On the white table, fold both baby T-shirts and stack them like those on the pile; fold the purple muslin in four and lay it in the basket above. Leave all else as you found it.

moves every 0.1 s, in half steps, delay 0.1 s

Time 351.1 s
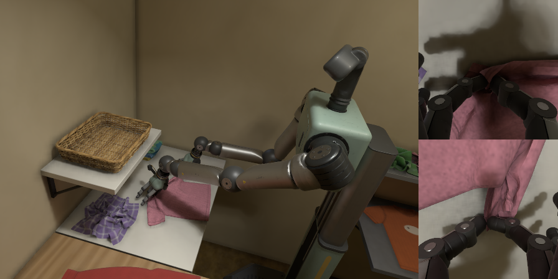C531 R499747556470595508408469523000t500489643i523578645m500506643r477578645e606692534 L464750512474596513571510570000t500510645i523423645m500493646r477422645e547662452

hold
L504494495
hold
hold
hold
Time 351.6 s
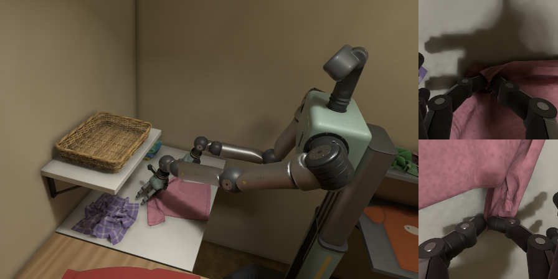C531 R499747556470595508408469523000t500489643i523578645m500506643r477578645e606692534 L464749512474596513571510570000t500510645i523423645m500493646r477422645e547663452

Lt500476486i500497499m500536475r500498499
Lt500492495i500489494m500516490r500489494
Lt500512500i500482490m500489499r500483490
Lt500519500i500484490m500479500r500481488
Lt500522501i500487491m500476501r500484489
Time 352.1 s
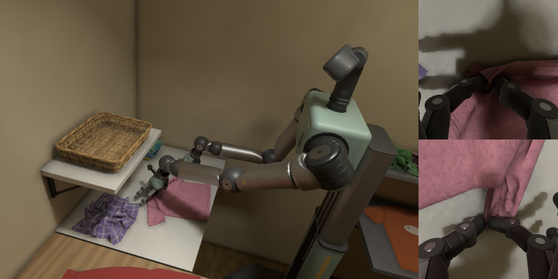C531 R499747556470595508408469523000t500489643i523578645m500506643r477578645e606692534 L464749512474596513571510570005t500514644i523409638m500491645r477410638e547663452

Lt500514500i500490492m500484501
Lt500506500m500494500
Lm500500501
hold
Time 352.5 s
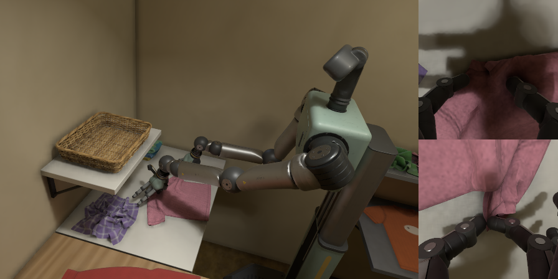C531 R499747556470595508408469523000t500489643i523578645m500506643r477578645e606692534 L464749512474596513571510570041t500530645i523398629m500471647r477397629e547663452

Lm500501500
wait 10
L515474494e507522475
L530452492e520548458
L537442488
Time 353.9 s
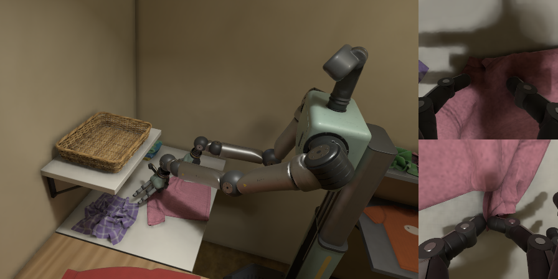C531 R499747556470595508408469523000t500489643i523578645m500506643r477578645e606692534 L466746512474596513571510570040t500530645i523397629m500472646r477397629e548665450

L535442489
L524462493
L511486498
L502498499
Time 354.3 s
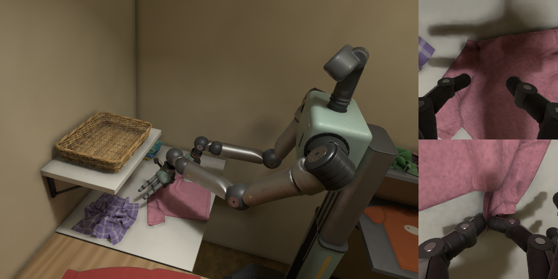C531 R500747556470595508408469523000t500489643i523578645m500506643r477578645e606692534 L472737510474596513571510570040t500530645i523397629m500472646r477397629e554675443

hold
hold
hold
L529496497501490497500t500503500m500496500
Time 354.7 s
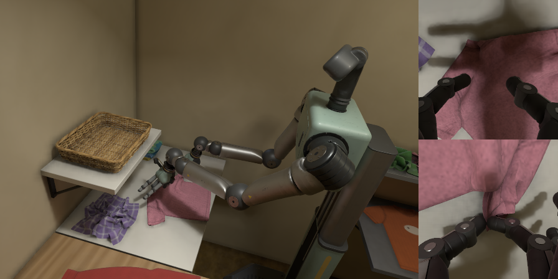C531 R499747556470595508408469523000t500489643i523578645m500506643r477578645e606692534 L472737510474596513571509570040t500530645i523397629m500472646r477397629e554675443

L554496497500482493500t500507500m500493500
L567496496500480493500t500510500m500490500
L565494497501482495500t500512500m500489500
L567496496500480493500t500512500m500488500
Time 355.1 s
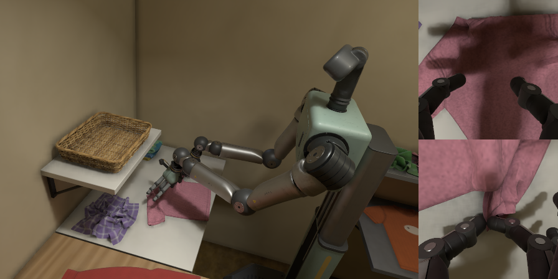C531 R499747556470595508408469523000t500489643i523578645m500506643r477578645e606692534 L483736510477597511562506578054t500537645i523397629m500465646r477397629e561679442

L564498495500480493500t500513500m500488500
L565498497500480493500t500513500m500488500
L563498498500480493500m500491500
L564504502501482495500
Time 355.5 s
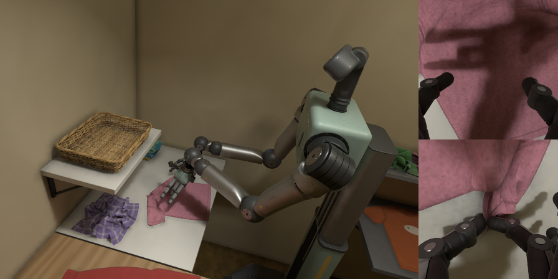C531 R499747556470595508408469523000t500489643i523578645m500506643r477578645e606692534 L497736510480598509550502586082t500551645i523397629m500451647r477397629e569685439

L564512507501482497500
L563516510500482500500
L563516512500482500500
L565516513500482500500
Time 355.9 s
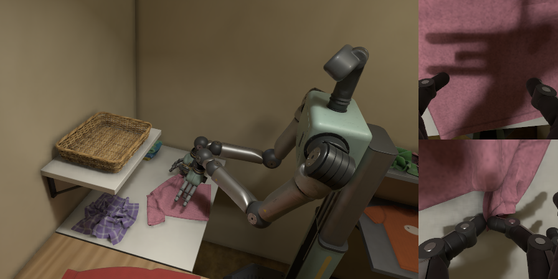C531 R499747556470595508408469523000t500489643i523578645m500506643r477578645e606692534 L511739512481598507538501593089t500554645i523397629m500447647r477397629e575689436

L560514512500482500500
L538508506
L513500502500496500500
hold
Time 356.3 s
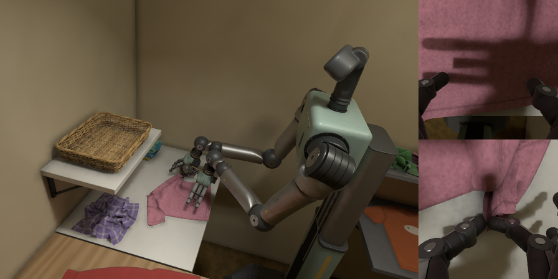C531 R499747556470595508408469523000t500489643i523578645m500506643r477578645e606692534 L521741514480598505528501596089t500554645i523397629m500447647r477397629e578690434

hold
hold
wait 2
L500498500
hold
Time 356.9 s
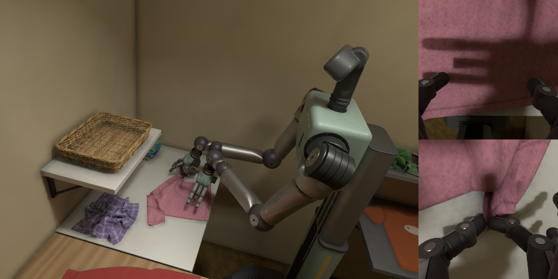C531 R499747556470595508408469523000t500489643i523578645m500506643r477578645e606692534 L521741514480598504528501596089t500554645i523397629m500447647r477397629e578690434

hold
hold
L507514496
L511528496500502500500
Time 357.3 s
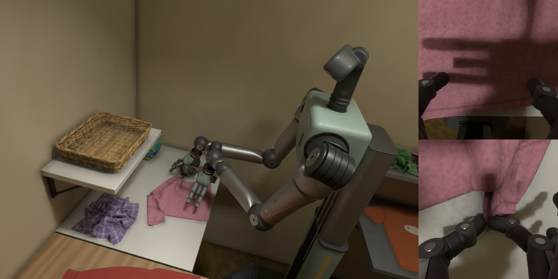C531 R499747556470595508408469523000t500489643i523578645m500506643r477578645e606692534 L520741514480598505528501596089t500554645i523397629m500447647r477397629e578690434

L514534496
L512532497
L508520498
hold
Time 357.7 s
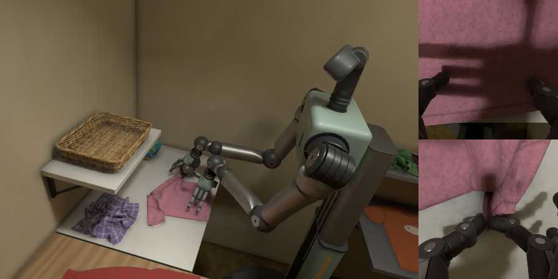C531 R499747556470595508408469523000t500489643i523578645m500506643r477578645e606692534 L523749514480598504529502596089t500554645i523397629m500447647r477397629e579691434

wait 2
L501498497
L501500497
L502502499
L502502499
hold
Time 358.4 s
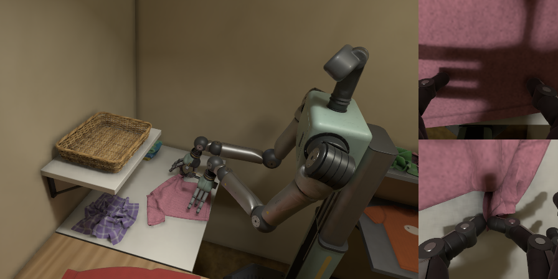C531 R499747556470595508408469523000t500489643i523578645m500506643r477578645e606692534 L523749514480598504529501596089t500554645i523397629m500447647r477397629e580691433

L501500497
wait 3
L504500495501502502500
L507502489501504502500
L510502485500506500500
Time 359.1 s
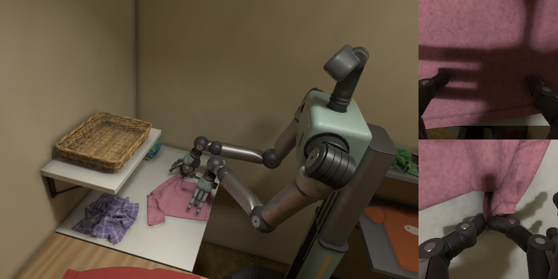C531 R499747556470595508408469523000t500489643i523578645m500506643r477578645e606692534 L523750513480598505529501596089t500554645i523397629m500447647r477397629e580691433

L509502483500508500500
L509502483500508500500
L509500483500506500500
L511500482500506500500
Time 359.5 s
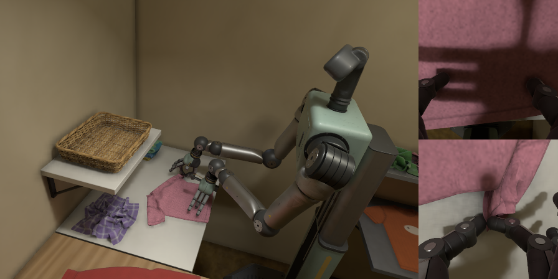C531 R499747556470595508408469523000t500489643i523578645m500506643r477578645e606692534 L525750511480598506534501594090t500555645i523397629m500447647r477397629e582692429

L512502484500506500500
L510502485500506500500
L509502483498506501500
L511502482498508501500
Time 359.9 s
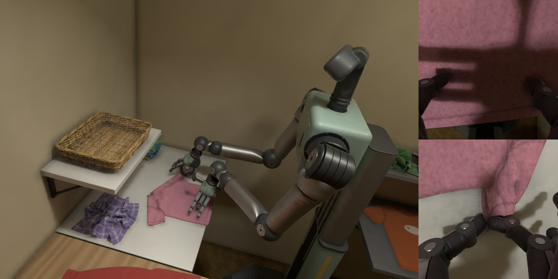C531 R499747556470595508408469523000t500489643i523578645m500506643r477578645e606692534 L527750508480598507538501592090t500555645i523397629m500447647r477397629e584693426

L511502482499508498500
L509502483499506498500
L509500483500506500500
L509500488
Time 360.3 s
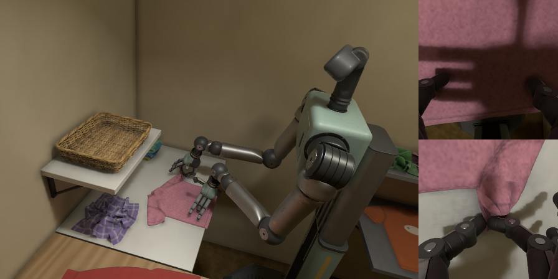C531 R499747556470595508408469523000t500489643i523578645m500506643r477578645e606692534 L528750504481598508543501590090t500555645i523397629m500447647r477397629e586694423

L505502493500502500500
hold
hold
Lt500499500
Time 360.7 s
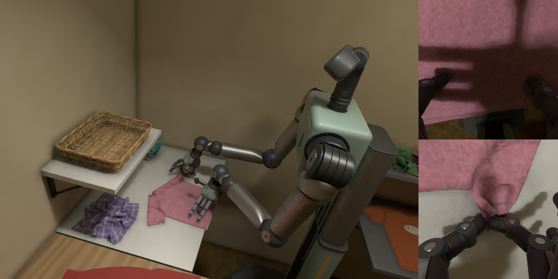C531 R499747556470595508408469523000t500489643i523578645m500506643r477578645e606692534 L529750503481598509545501589090t500555645i523397629m500447646r477397629e588695421

L502500499
L505500501498498501500
L507500505500496500500t500499501
L508502507500496500500
L507500508500496500500
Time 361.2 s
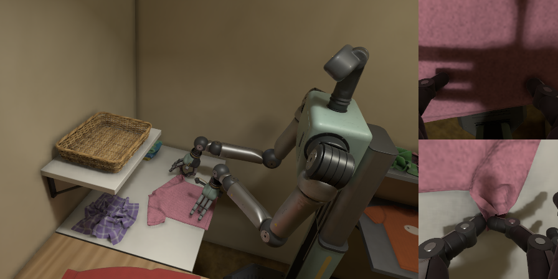C531 R499747556470595508408469523000t500489643i523578645m500506643r477578645e606692534 L530750504481598508544501590089t500554645i523397629m500447647r477397629e587695421

L507500508498494501500
L507502508
L505502504
L504502502500498500500t500501500
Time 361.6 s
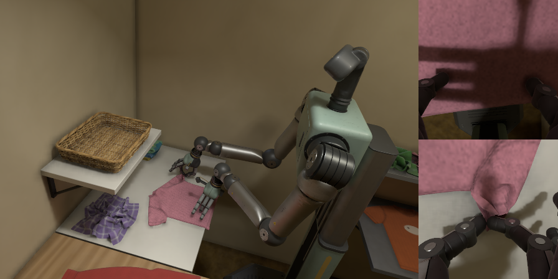C531 R499747556470595508408469523000t500489643i523578645m500506643r477578645e606692534 L531750505480598508541501591089t500554645i523397629m500447647r477397629e586694422

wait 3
Lt500501500
hold
Lt500502499
hold
hold
L502500499
L501490497t500501500
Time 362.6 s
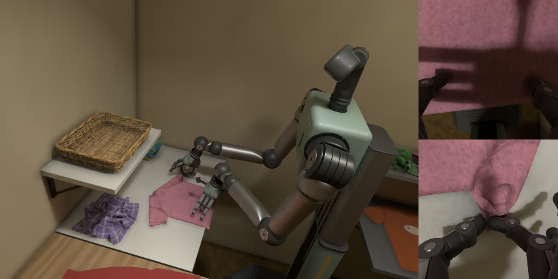C531 R499747556470595508408469523000t500489643i523578645m500506643r477578645e606692534 L531750506481598508540501592090t500555645i523397629m500447647r477397629e586694423

L498476497
L495464496t500500501
L495458496
L495464496t500499500
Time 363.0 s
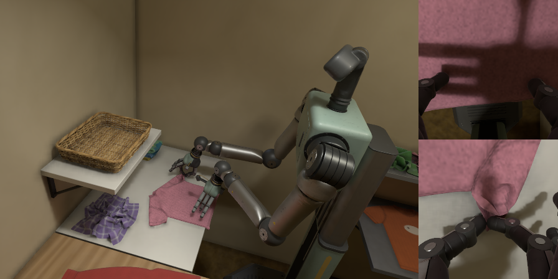C531 R499747556470595508408469523000t500489643i523578645m500506643r477578645e606692534 L531746505480598507540501592091t500556645i523397629m500447647r477397629e586694422

L498482497t500499500
hold
hold
hold
hold
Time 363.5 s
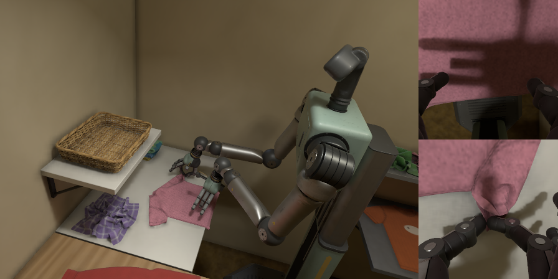C531 R499747556470595508408469523000t500489643i523578645m500506643r477578645e606692534 L530742505480598507540501592090t500555645i523397629m500447647r477397629e585694422

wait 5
Le488496511
L499496498t500499500m500501500
L478490485500512500500t500496500m500505500
L450482469500524500500t500492500m500508500
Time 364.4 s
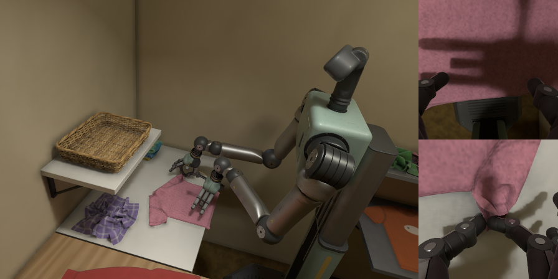C531 R499747556470595508408469523000t500489643i523578645m500506643r477578645e606692534 L530741504481598508542501591090t500555645i523397629m500447647r477397629e584694424

L434478457500530500500t500490500m500510500
L430476455501532502500t500491500m500511500
L430478455501534502500t500493500m500512500
L430478455500534500500t500494500m500512500
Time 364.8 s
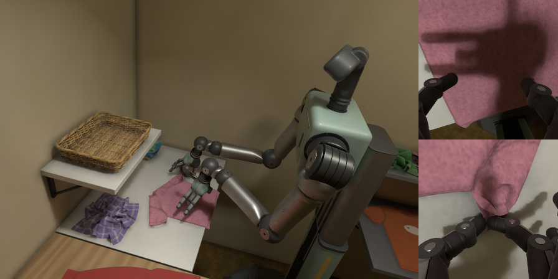C531 R499747556470595508408469523000t500489643i523578645m500506643r477578645e606692534 L515737496483598512561501579069t500546645i523397629m500459647r477397629e586694425

L433478456498532501500t500494500m500512500
L434480457498532501500t500493500m500506500
L440488463498532501500t500491500m500505500
L452500477496530500500t500489500m500504500
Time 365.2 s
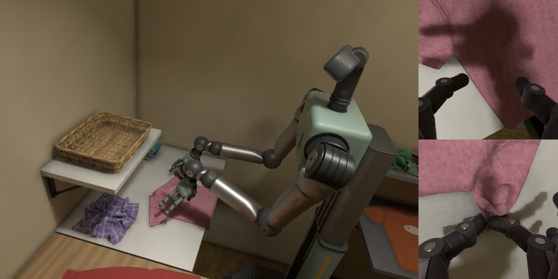C531 R499747556470595508408469523000t500489643i523578645m500506643r477578645e606692534 L500733487487598516579501562051t500539645i523397629m500470647r477397629e584693431

L459508485496528500500t500498499m500504499
L460508484495528499500t500490498i500504503m500518495r500502502
L459508482495530499500t500498500i500501500m500501500r500501500
L458508483496530500500t500496500i500499499
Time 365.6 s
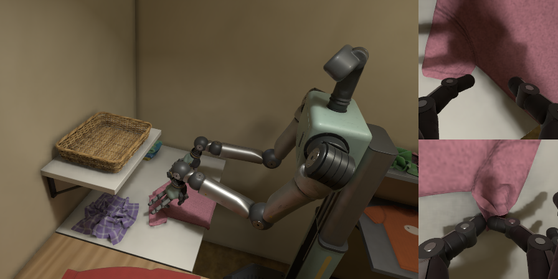C531 R499747556470595508408469523000t500489643i523578645m500506643r477578645e606692534 L490735483491599514590502543032t500531644i523399631m500481644r477398630e577689435

L458508483494528501500t500498501r500498498
L459508482494528501500r500498498
L459508482495528499500
L460508484495528499500r500496496
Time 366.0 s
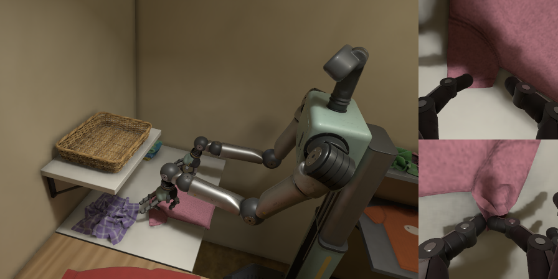C531 R499747556470595508408469523000t500489643i523578645m500506643r477578645e606692534 L481737479494599512597503522036t500528645i523397629m500475646r477401632e568685437

L474504487497520499500r500496496
L492500493
hold
hold
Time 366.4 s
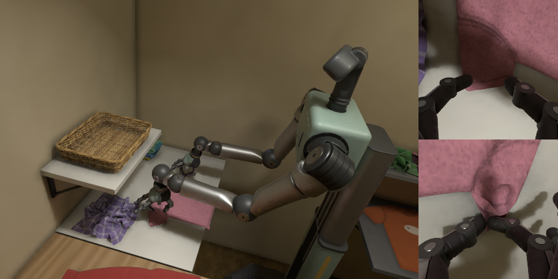C531 R499747556470595508408469523000t500489643i523578645m500506643r477578645e606692534 L476738477497599510599502510035t500528645i523397629m500474646r477401633e561682437

L502512496499494503500
L503526494499488503500
L505534493500488500500
L504530495500488500500
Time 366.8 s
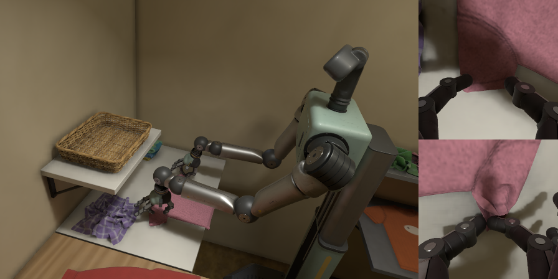C531 R499747556470595508408469523000t500489643i523578645m500506643r477578645e606692534 L476742477495599510599503516035t500528645i523397629m500474646r477401633e562683436

L505530493500486500500
L505528493500488500500
L504518495500492500500
hold
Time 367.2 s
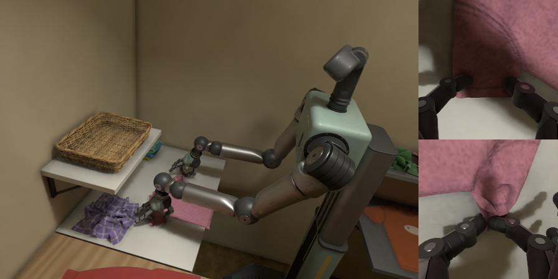C531 R499747556470595508408469523000t500489643i523578645m500506643r477578645e606692534 L477749475495599509597503524035t500528645i523397629m500474646r477401633e563683435

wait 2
L502498499
L502502499
L502504499
L500504500
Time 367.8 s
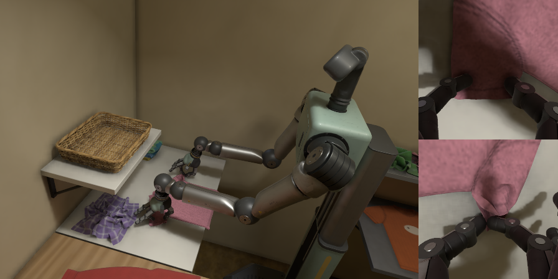C531 R499747556470595508408469523000t500489643i523578645m500506643r477578645e606692534 L477750475495599509597503525035t500528645i523397629m500474646r477401633e563683435

L500504500
L502506499
hold
hold
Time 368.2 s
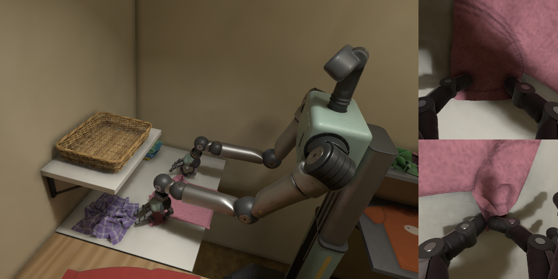C531 R499747556470595508408469523000t500489643i523578645m500506643r477578645e606692534 L477750475495599509597503525035t500528645i523397629m500474646r477401633e562683435

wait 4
Lt500497500m500503500
Lt500495500m500505500
hold
Lt500495500m500505500
L503506498t500495500m500504500
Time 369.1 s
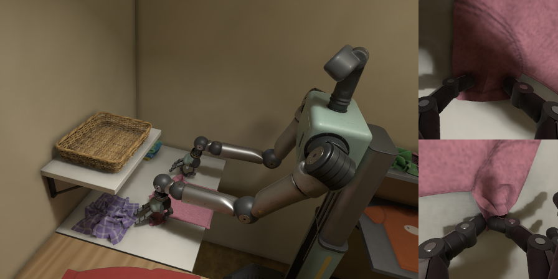C531 R499747556470595508408469523000t500489643i523578645m500506643r477578645e606692534 L476750476495599509597503525029t500525645i523397629m500478646r477401633e562683435

Lm500504500
Lt500496500m500505500
Lt500496500
Lt500496500m500505500
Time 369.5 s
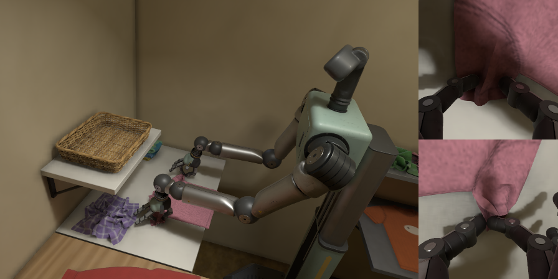C531 R499747556470595508408469523000t500489643i523578645m500506643r477578645e606692534 L477750476495599509597503525020t500521644i523397629m500483646r477401633e562683435

Lm500505500
Lt500497501
Lt500497501m500505500
L503506498t500497501m500505500
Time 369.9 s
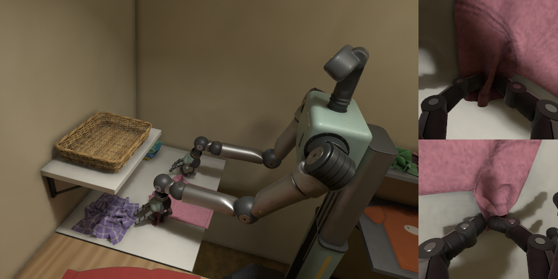C531 R499747556470595508408469523000t500489643i523578645m500506643r477578645e606692534 L476750476495599509597503525011t500517644i523397629m500488646r477401633e562683435

Lt500496500
Lt500496500m500505500
Lt500496500m500505500
Lt500496501m500505500
L503506498t500501500m500503499
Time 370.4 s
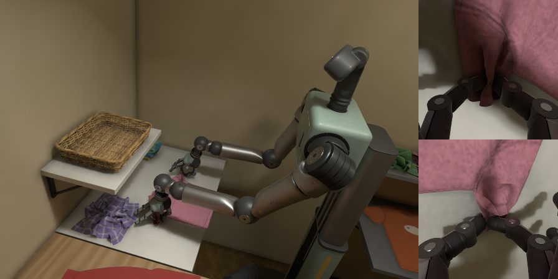C531 R499747556470595508408469523000t500489643i523578645m500506643r477578645e606692534 L476750476495599509597503525002t500513645i523397629m500493647r477401633e562683435

L503506498t500490495i500503503m500517491r500498498
L503506498t500479489i500505505m500532480r500501500
Lt500471484i500506505m500541469r500503503
Li500506505r500504503
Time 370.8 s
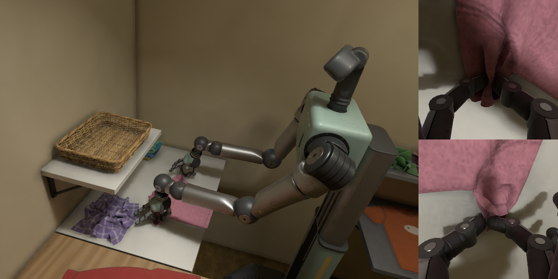C531 R499747556470595508408469523000t500489643i523578645m500506643r477578645e606692534 L476750476495599509597503525000t500512644i523400632m500494647r477404635e562683435

Lt500472484i500506505r500504503
Li500506505r500504503
L503506498i500507505r500505503
Lr500503502
